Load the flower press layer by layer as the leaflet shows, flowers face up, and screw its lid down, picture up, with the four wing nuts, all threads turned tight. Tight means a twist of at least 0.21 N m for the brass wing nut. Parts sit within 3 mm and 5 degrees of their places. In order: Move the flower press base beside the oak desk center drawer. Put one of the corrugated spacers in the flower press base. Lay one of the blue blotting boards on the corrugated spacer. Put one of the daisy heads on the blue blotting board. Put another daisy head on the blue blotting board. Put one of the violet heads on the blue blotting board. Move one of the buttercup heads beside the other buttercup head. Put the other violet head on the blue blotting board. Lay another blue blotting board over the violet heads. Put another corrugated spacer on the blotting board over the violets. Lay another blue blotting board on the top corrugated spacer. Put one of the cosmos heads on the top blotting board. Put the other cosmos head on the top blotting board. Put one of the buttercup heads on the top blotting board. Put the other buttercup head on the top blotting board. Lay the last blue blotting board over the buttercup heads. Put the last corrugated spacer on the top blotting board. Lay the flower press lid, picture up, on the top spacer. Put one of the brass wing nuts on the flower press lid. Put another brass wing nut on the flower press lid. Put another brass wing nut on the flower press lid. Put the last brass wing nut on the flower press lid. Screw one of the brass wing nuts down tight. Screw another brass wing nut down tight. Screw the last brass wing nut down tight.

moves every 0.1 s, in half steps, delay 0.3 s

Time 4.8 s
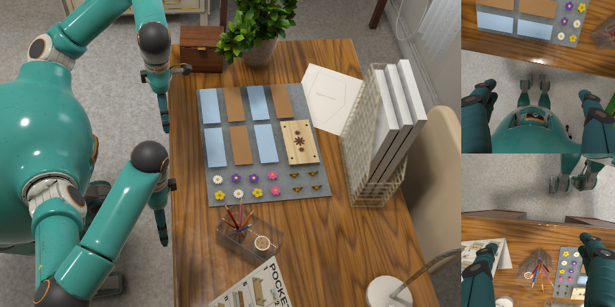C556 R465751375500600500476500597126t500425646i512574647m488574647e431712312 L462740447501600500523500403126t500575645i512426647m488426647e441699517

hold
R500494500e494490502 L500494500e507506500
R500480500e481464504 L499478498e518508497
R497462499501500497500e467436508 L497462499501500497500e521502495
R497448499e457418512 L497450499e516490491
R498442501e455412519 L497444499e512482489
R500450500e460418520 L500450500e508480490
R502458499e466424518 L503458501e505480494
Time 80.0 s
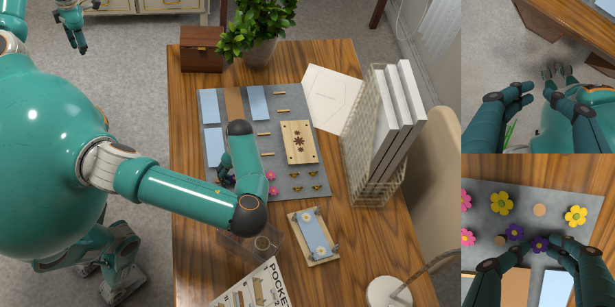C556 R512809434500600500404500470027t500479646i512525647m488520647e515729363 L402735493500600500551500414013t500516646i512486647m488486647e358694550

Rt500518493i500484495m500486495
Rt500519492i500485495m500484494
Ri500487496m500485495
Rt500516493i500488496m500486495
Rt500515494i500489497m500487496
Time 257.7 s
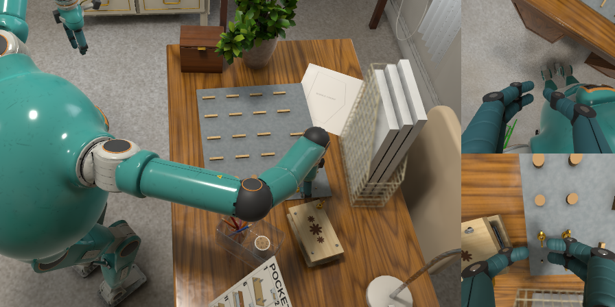C556 R561803426500600500487500599024t500478630i512520631m488521631e517722369 L402735493500600500551500414013t500516646i512486647m488486647e358695550

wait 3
R500506500t500502499i500499499m500498499
R500512500t500504499i500497499m500497499
R500518500t500501500i500499500m500499500
R503522501t500502499i500498499m500498499
R501532502500502500500t500501500i500498500m500498500
R500538500i500499500
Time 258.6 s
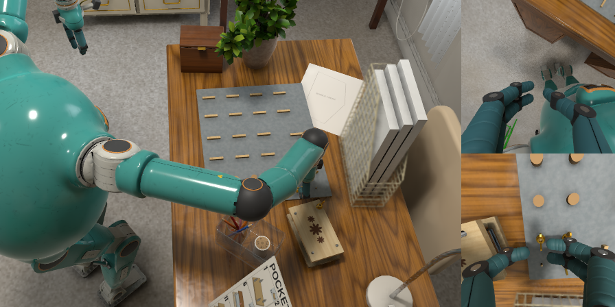C556 R561805426500600500487500599023t500479629i512519630m488520631e517723370 L402735493500600500551500414013t500516646i512486647m488486647e358695550

R500530500t500502499i500498500m500498499
R500516500t500500501i500500501m500499500
Rt500502499i500498499m500498499
R500502500t500500501i500500501m500500501
hold
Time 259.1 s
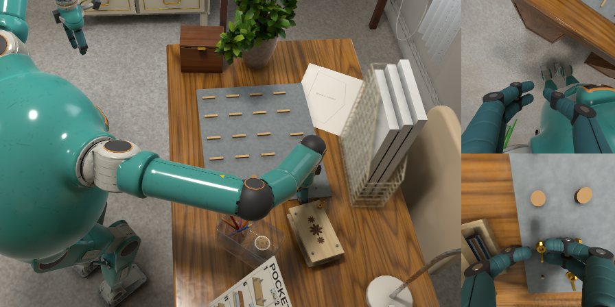C556 R561813426500600500488500599017t500482629i512517630m488517630e518726371 L402735493500600500551500414013t500516646i512486647m488486647e358695550

Rt500499501
hold
hold
Ri500501500
hold
hold
R500502500
hold
R500504500
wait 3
R500502500
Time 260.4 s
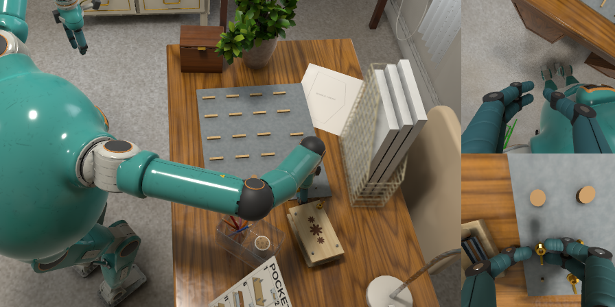C556 R561814426500600500488500599017t500482629i512516630m488517630e518727372 L402735493500600500551500414013t500516646i512486647m488486647e358695550

hold
Rm500501500
hold
hold
Rt500505500i500495500m500495500
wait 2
Rt500503500i500501500m500495500
R501504497t500503500i500501500m500495500
Rt500499500i500499500m500500499
R501504497t500501498i500497499m500498498
hold
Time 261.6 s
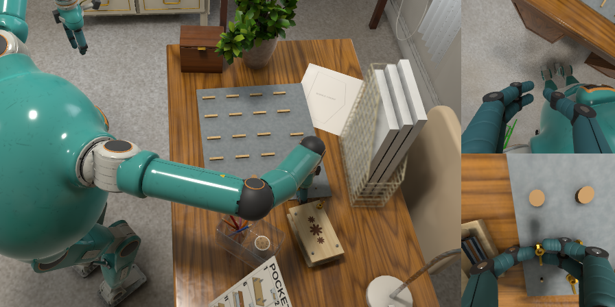C556 R561814426500600500488500599008t500487630i512514630m488512631e518727372 L402735493500600500551500414013t500516646i512486647m488486647e358695550

R501502497t500502499i500497499m500497499
hold
hold
hold
hold
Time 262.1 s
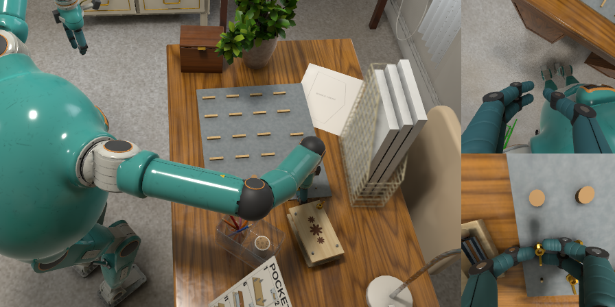C556 R561814426500600500488500599008t500487629i512513630m488512630e518727372 L402735493500600500551500414013t500516646i512486647m488486647e358695550

R501504497
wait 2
R500492500
R501484497
R502474499m500498499
R502468499500496500500
R500454500500478500500
R499442498500456500500
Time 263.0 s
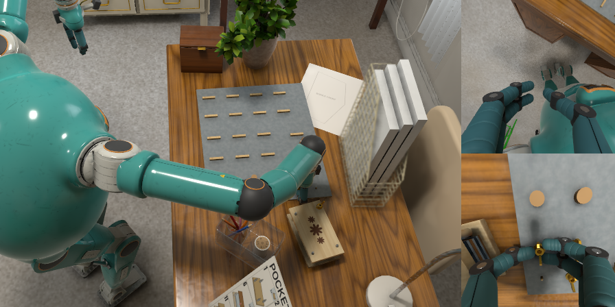C556 R561813426500600500488500599008t500487629i512513630m488511630e518726371 L402735493500600500551500414013t500516646i512486647m488486647e358695550

R502442499501438502500
R504448495499428503500
R507454493498424501500
R508460487500424500500i500497499m500498499
R512466482500422500500t500503498i500496499
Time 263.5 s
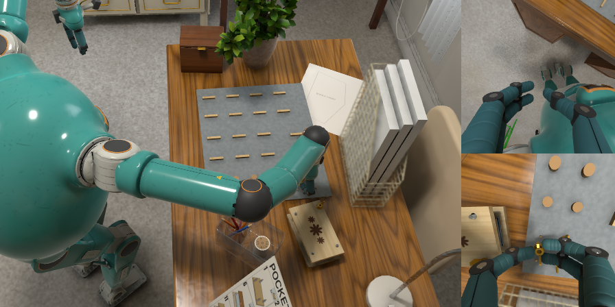C556 R561800425500600500460500592008t500487629i512513631m488511630e516722368 L402735493500600500551500414013t500516646i512486647m488486647e358695550

R514472478500424500500
R518482473500424500500
R520490469500422500500
R518496466500422500500
R512498465499422498500
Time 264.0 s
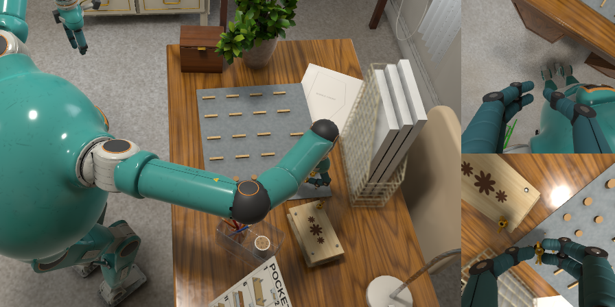C556 R563790422500600500413500549008t500487629i512513631m488511630e515719366 L402735493500600500551500414013t500516646i512486647m488486647e358695550

R501500463499422498500
R489500464498422501500
R477500470498424501500
R467500474500424500500
R460504474500424500500
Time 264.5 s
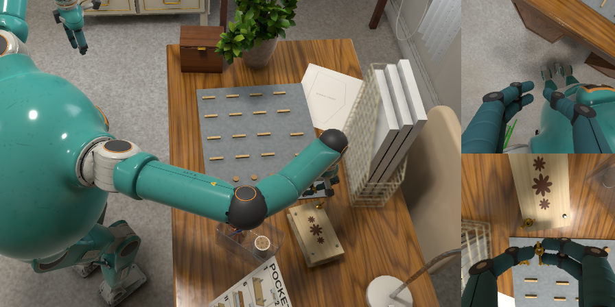C556 R567788413500600500404500472008t500487629i512513631m488511630e513718362 L402735493500600500551500414013t500516646i512486647m488486647e358695550

R459508475500426500500
R468514478500440500500
R481518484501458502500
R492514491499478503500
hold
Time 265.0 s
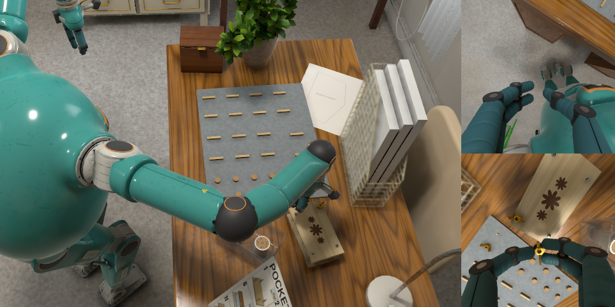C556 R558789405500600500445500416008t500487629i512513631m488511630e507713353 L402735493500600500551500414013t500516646i512486647m488486647e358695550

R500500500500498500500
hold
hold
hold
hold
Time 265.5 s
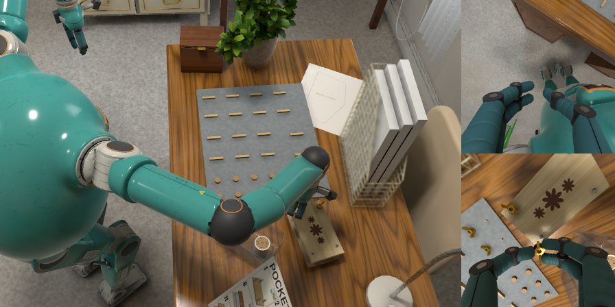C556 R556792403499600500463500407008t500487629i512513631m488511630e506712351 L402735493500600500551500414013t500516646i512486647m488486647e358695550

R501512497
R499524496
R499534496
R501534497
R501526497
R502516499
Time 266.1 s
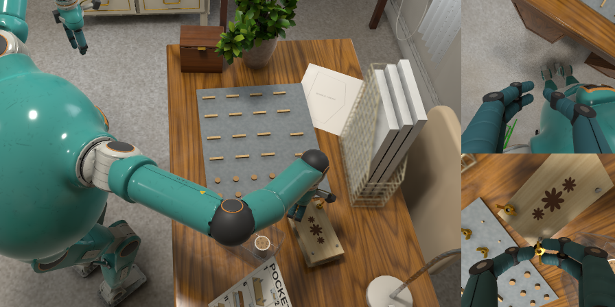C556 R556794402499600500463500407008t500487629i512513631m488511630e506713351 L402735493500600500551500414013t500516646i512486647m488486647e358695550

R500512500i500496498m500498500
R500510500
hold
hold
Rt500502499i500496497m500499499
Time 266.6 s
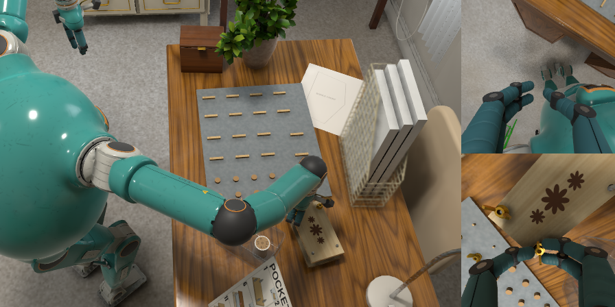C556 R556801402499600500463500407008t500487629i512513631m488511630e507715352 L402735493500600500551500414013t500516646i512486647m488486647e358695550

hold
Ri500497498
hold
hold
R500502500
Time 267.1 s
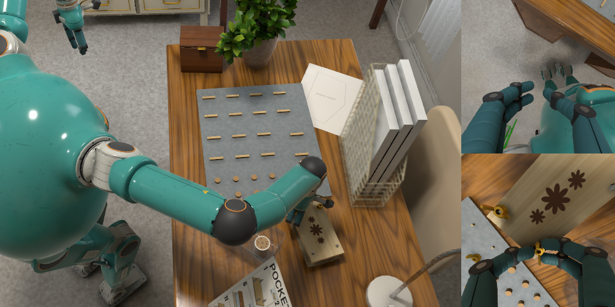C556 R556801402499600500463500407008t500486630i512513630m488511631e507715352 L402735493500600500551500414013t500516646i512486647m488486647e358695550

R500504500500506500500
R500504500500534500500
R500500500500568500500
R500500500500594500500
R501500497500608500500
R501500497499612498500
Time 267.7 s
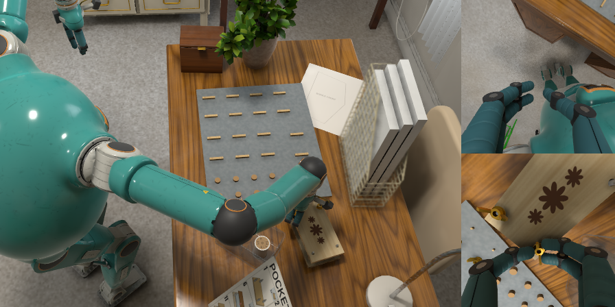C556 R556802402499600500459500409008t500487630i512512630m488511631e507715352 L402735493500600500551500414013t500516646i512486647m488486647e358695550

R501500497499614498500
R499500498502612499500t500503498m500497499
R499500498502604499500
R499500498500564500500t500504498
R499500498500524500500
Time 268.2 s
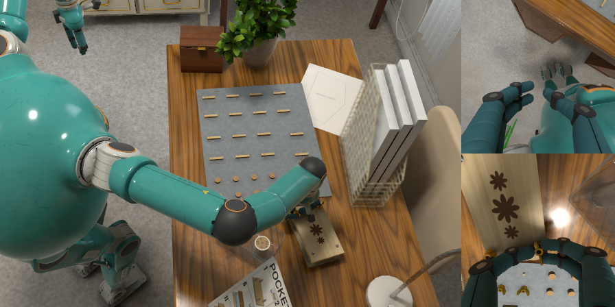C556 R556802401500600500401500488008t500486630i512512630m488512631e507715352 L402735493500600500551500414013t500516646i512486647m488486647e358695550

hold
hold
R500500500t500503498m500498499
Rt500501500i500499500m500499500
Rt500499500i500501500m500501500
